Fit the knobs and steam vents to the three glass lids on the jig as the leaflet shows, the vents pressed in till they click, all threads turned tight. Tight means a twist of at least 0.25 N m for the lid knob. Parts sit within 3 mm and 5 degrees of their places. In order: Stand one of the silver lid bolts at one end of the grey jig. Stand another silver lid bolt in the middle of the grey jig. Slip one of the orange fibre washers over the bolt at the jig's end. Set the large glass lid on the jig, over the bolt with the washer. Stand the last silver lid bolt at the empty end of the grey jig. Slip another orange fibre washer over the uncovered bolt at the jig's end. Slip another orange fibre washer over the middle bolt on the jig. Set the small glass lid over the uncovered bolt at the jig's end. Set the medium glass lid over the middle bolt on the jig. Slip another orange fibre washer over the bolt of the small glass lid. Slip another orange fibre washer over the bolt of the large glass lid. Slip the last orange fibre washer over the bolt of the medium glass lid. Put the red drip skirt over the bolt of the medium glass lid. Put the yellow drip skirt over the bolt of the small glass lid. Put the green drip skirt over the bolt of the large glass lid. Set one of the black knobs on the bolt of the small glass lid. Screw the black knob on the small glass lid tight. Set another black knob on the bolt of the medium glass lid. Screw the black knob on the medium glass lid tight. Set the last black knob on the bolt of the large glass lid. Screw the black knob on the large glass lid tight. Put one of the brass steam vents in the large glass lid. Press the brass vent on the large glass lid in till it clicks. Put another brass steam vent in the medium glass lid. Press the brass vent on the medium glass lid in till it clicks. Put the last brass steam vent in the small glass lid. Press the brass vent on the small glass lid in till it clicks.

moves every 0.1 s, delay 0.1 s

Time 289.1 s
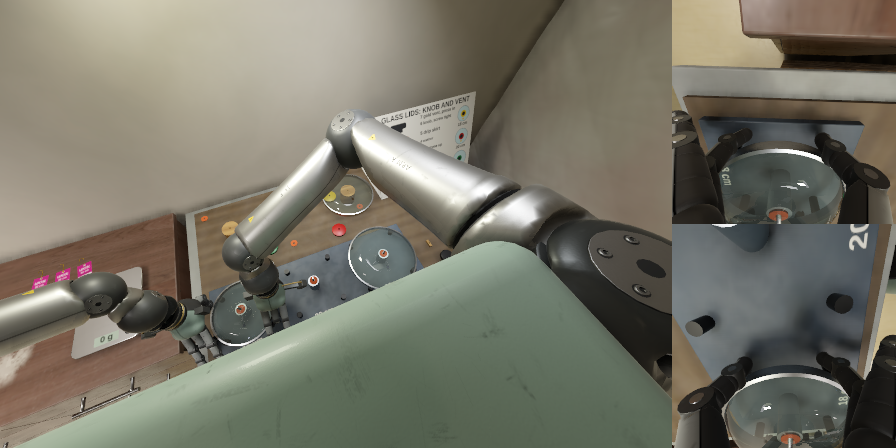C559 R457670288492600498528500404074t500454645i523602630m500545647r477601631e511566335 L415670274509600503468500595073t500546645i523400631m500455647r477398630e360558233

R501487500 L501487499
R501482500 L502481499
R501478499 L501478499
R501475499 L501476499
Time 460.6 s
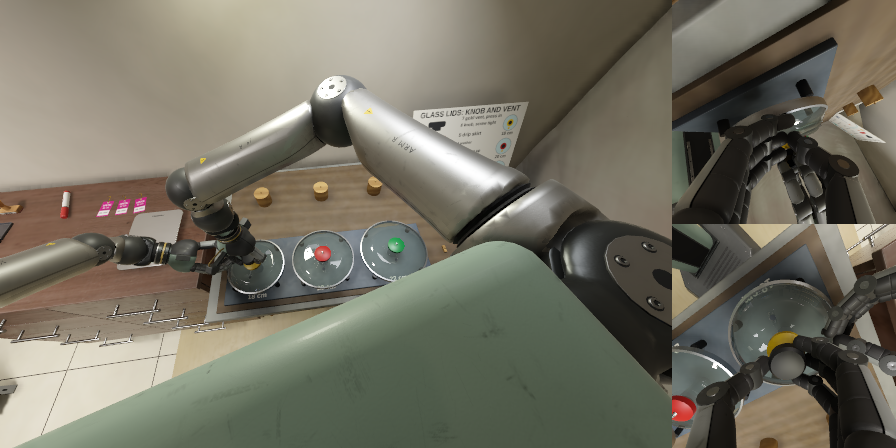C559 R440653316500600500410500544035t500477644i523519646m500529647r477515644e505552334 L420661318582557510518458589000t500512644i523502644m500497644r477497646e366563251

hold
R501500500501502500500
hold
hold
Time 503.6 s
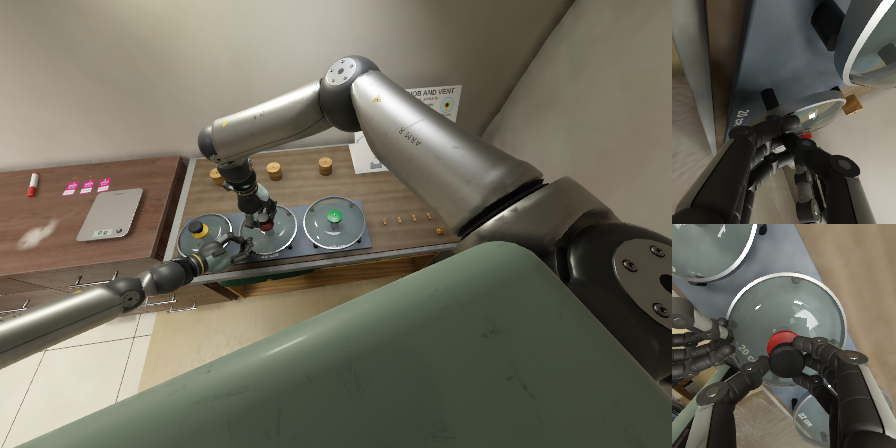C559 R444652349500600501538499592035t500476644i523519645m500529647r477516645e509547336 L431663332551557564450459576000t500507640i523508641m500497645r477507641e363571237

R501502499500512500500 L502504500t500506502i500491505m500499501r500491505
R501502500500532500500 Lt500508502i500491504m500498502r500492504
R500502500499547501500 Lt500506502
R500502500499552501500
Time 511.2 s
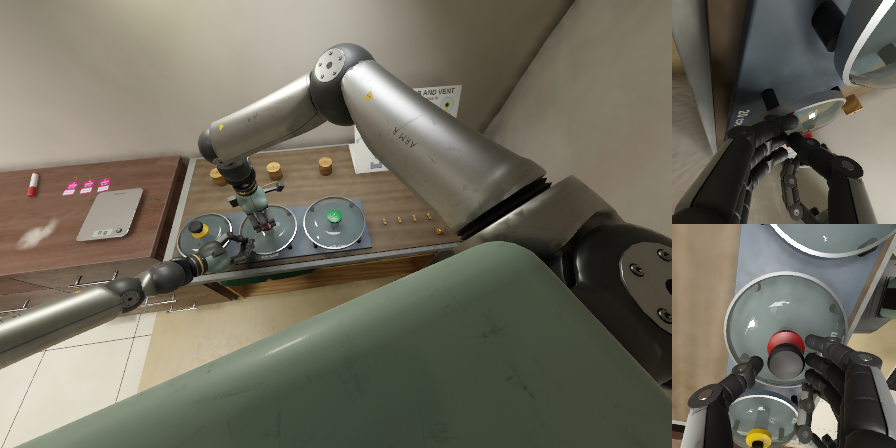C559 R443652350500600501553501415048t500467645i523532646m500532646r477532647e506542334 L431663331551557564450459576000t500512642i523506642m500498645r477500645e363571237

R501501498500449500500e500501500 Lt500491495i500498501m500506498r500501499
R501501498501448500500e500501500 Lt500498499i500495503m500503500r500495503
R502501498501448500500e500498500 Lt500505502i500491505m500499502r500491505
R502500498500448500500e501498501 Lt500507502i500491504m500497502r500491504
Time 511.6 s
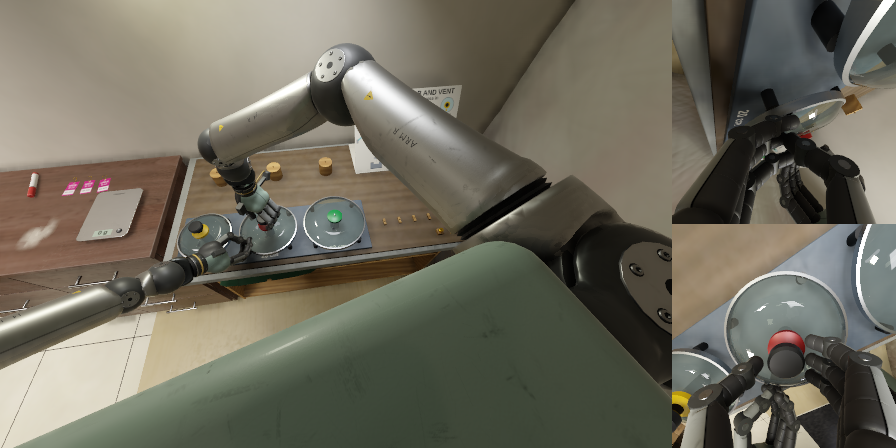C559 R443653350500600500597500476048t500467645i523532646m500532646r477532647e506543334 L431663331551557564450459576000t500508640i523506642m500496645r477506641e363571237

R502500499500449500500e501501500 Lt500506502r500494503
R502501499501449500500e501499500 Lt500502500i500493503m500498501r500498501
R503501499501448499500t500501500r500499500e500497500 Lt500490496i500498502m500504499r500505498
R503500500500448499500t500504500i500496500m500496500r500495500e500498501 Lt500480490i500502499m500509496r500510495
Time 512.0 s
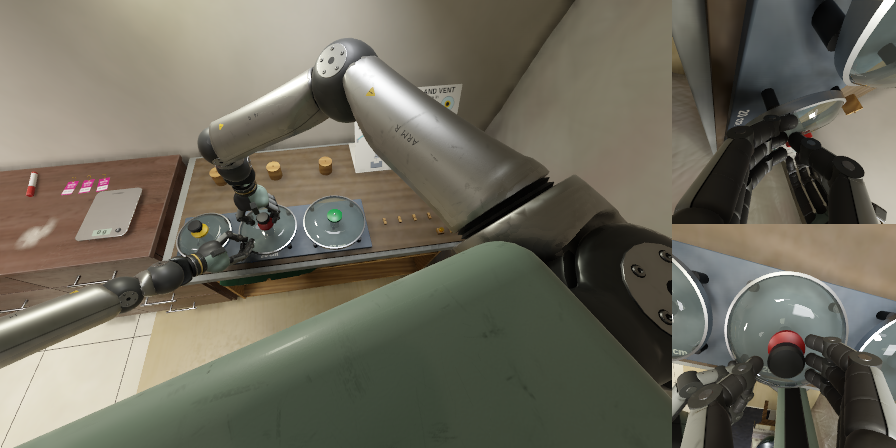C559 R443651349500600501586500551048t500467645i523532646m500532646r477532647e507541335 L431661331551557564450459576000t500514642i523505642m500497645r477498646e363570236

R502501499500450500500t500508500i500492500m500492500r500492500 L502503500t500479489i500504498m500510495r500511494
R502502500500466500500t500511500i500489500m500489500r500489500 L502503500t500487494i500501500m500507497r500505498
R501501499500486500500t500505500i500496500m500501500r500495500 L502504500t500496498i500497502m500504499r500498501
Rt500499500i500496500r500495500 Lt500503501i500493504m500501501r500493504
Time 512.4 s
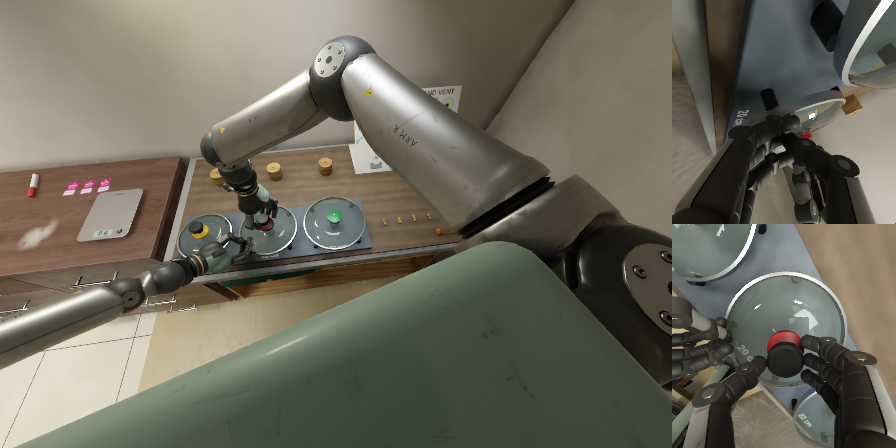C559 R444653349500600501535499594039t500472645i523526646m500528647r477525647e506540334 L431663331551557564450459576000t500507640i523508641m500496645r477508641e363571237

Rt500503499i500499500m500496499r500499499 Lt500509503i500491505m500497502r500490505
Rt500512496i500495499m500490498r500494498
Rt500521493i500491497m500485497r500491497 Lr500495502
Rt500523491i500490497m500484496r500490497 Lt500494498i500496502m500502500r500502499
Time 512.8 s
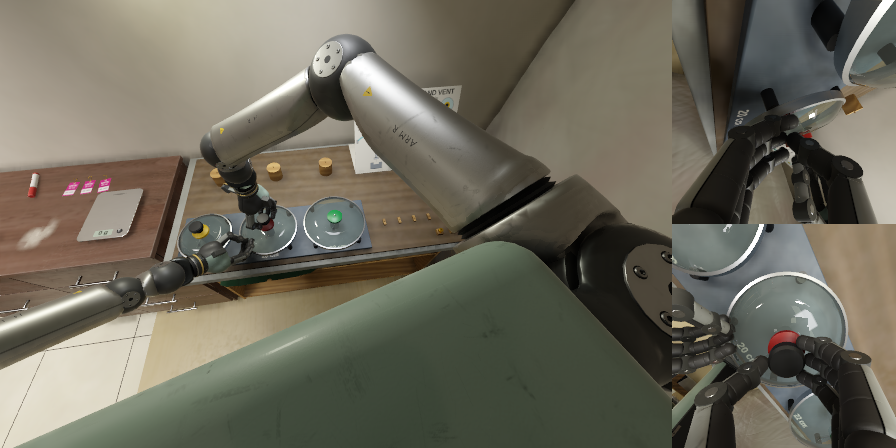C558 R444653349500600501533499594038t500475645i523522646m500530647r477520646e506540334 L431663332551557564450459576000t500513642i523506642m500496645r477499646e363571237

R501500500500501500500i500490497m500482496r500492498 Lt500483492i500500499m500507497r500508495
R501500500500504500500t500521492i500490497m500481496 Lt500477489i500503498m500511496r500511494
R501500500500508500500 L501503500t500483491i500502499m500509496
R501500500500517501500m500480495r500496499 Lt500491496i500498502m500505499r500501500
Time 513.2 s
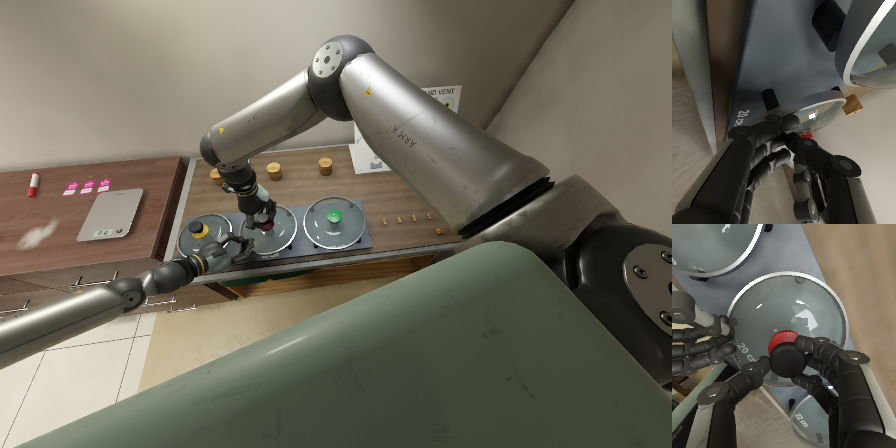C559 R444653349500600501535499594036t500477644i523521646m500531647r477514645e506541334 L431663332551557564450459576000t500509641i523507641m500497644r477504642e363571237

R501500501500534501500 Lt500499499i500494503m500502500r500495503
R500500501500548500500 Lt500505501i500491504m500499501r500491504
R500500501500554500500 L502504500t500508502i500491504m500497502r500491504
R500500501500554501500 Lr500494503
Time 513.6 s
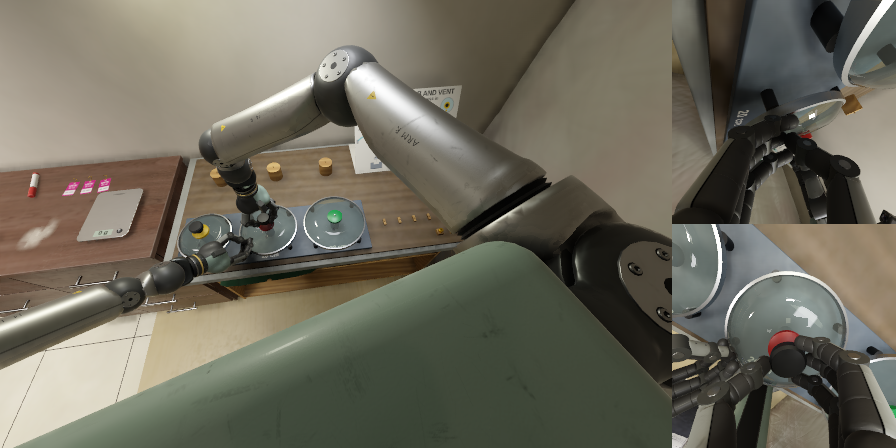C559 R443653349500600501574500567036t500478644i523521646m500531647r477515645e507545335 L431663331551557564450459576000t500510641i523506642m500496645r477504643e363571237

R501501502500554501500 Lt500502501i500493504m500498502r500498502
R501501502500554500500 Lt500490496i500498502m500504499r500505498
R501500502500554500500 Lt500480490i500502499m500509496r500510494
R502501502500554501500e502507502 Lt500479489i500503498m500510495r500511494
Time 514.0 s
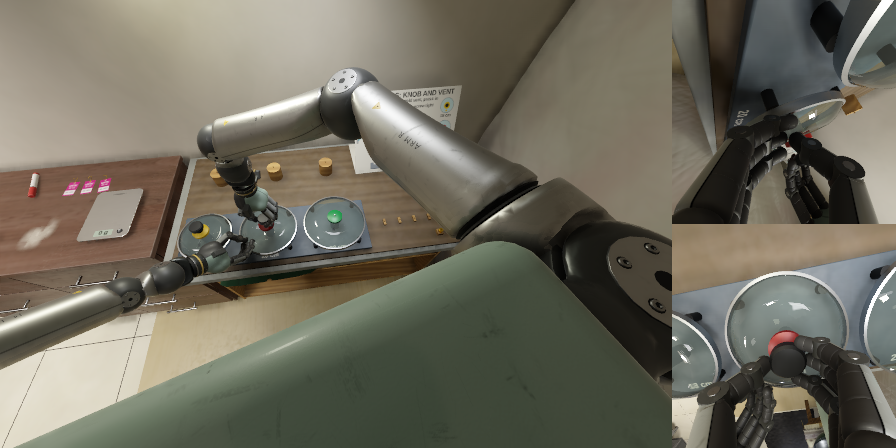C559 R443653349500600500600500492036t500478644i523521646m500531647r477515645e509551336 L431663331551557564450459576000t500513642i523506642m500497645r477499646e363571237

R502501502500554501500 L502503500t500487494i500501500m500507497r500505497
R502500501500553500500e499501499 Lt500495498i500497502m500504499r500498502
R503500501500554500500e499496499 Lt500502501i500493504m500501501r500493504
R502501501500554501500e501497500 Lt500508503i500490505m500497502r500490505
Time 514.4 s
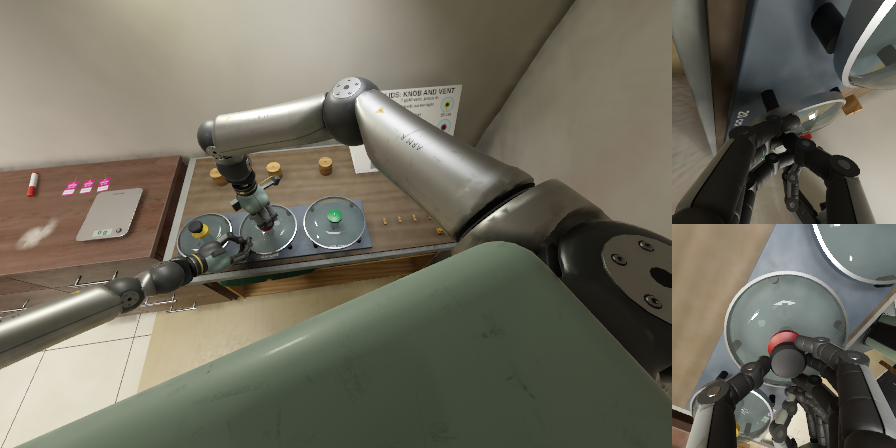C559 R443652350500600500563500422036t500478644i523521646m500531647r477514645e510553337 L431662331551557564450459576000t500508640i523507641m500496645r477507641e363571237

R503501501500554501500e501501501 Li500491504
R503500500500554500500e500499499
R503500500500554500500e499500500 Lt500496498i500495502m500502500r500502499
R503501500500554501500e501500502 Lt500485493i500500501m500507497r500508496
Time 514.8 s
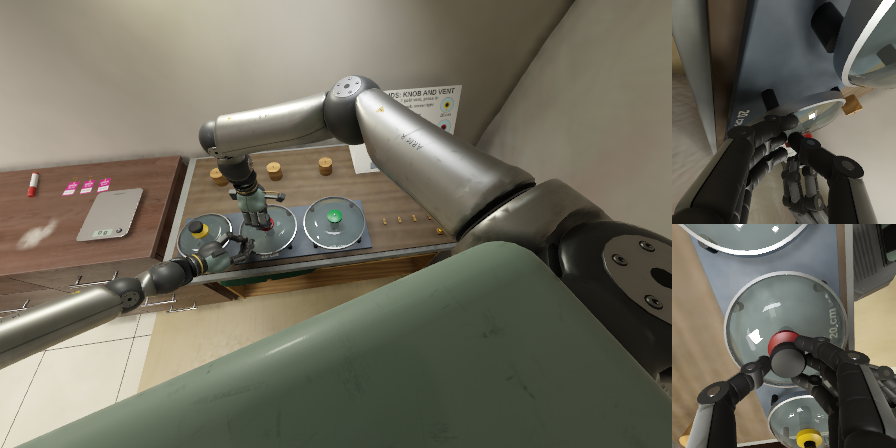C559 R443652351500600501487501401036t500478644i523521646m500531647r477514645e510553337 L431663331551558564450459576001t500514643i523506642m500496645r477498646e363571237

R503501500500554501500e502498501 Lt500478488i500503498m500511495r500511494
R503500499500554500500e501500499 Lt500482491i500502499m500509496
R503500499500554500500e500501500 Lt500491496i500498501m500506498r500501500
R503501499500554501500e501498501 L503504500t500499499i500494503m500503500r500495503
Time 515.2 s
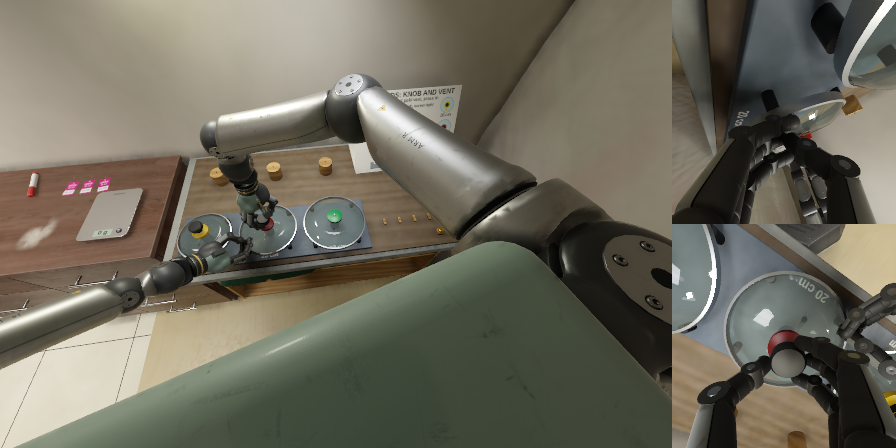C559 R444653350500600501419500441036t500478644i523521646m500531647r477515645e511554337 L431663331551558564450459576000t500507640i523508641m500496645r477507641e363571237

R502500499500555501500e501499501 Lt500505502i500491505m500499502r500491505
R502501499500555500500e499501499 Lt500508502i500491504m500497502r500491504
R502500498499554500500e497498500 L502504501t500506502
R501500498499554500500e499499499 Lm500497502r500497501
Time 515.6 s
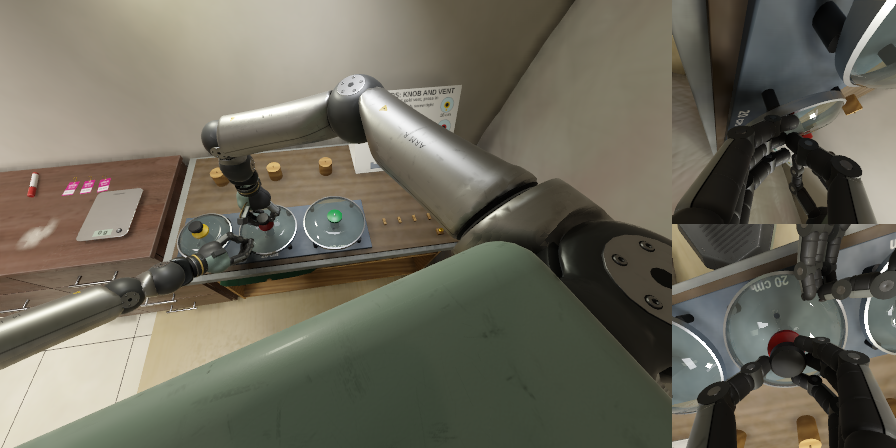C558 R444652350500600501402500518036t500478644i523521646m500531647r477515645e512554338 L431662331551557564450459576000t500512641i523506641m500497645r477501645e363571237

R501501499500554500500e498500499 L502503501t500495498i500495503m500502500r500502499
R501500499500546501500 Lt500484493i500500501m500507498r500508496
R501500499500526500500 Lt500478489i500504499m500511495r500511494
R501500500500508500500 Lt500482491i500502499m500509496r500509495
